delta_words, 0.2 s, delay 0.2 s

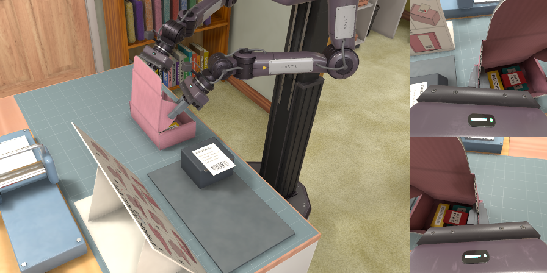R -192 726 1177, -51 68 -52, -73 -4 68, 2. L -76 723 997, -68 68 -25, -32 3 95, 2. Base. Camera 1711, 2 63 78, 100 -4 0

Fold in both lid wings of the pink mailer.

R right 19 down 10 near 2 tipnear 10 cw 16 tipleft 7 open 2 L right 7 down 12 away 18 tipnear 3 ccw 17 tipleft 12 open 2 B500500500
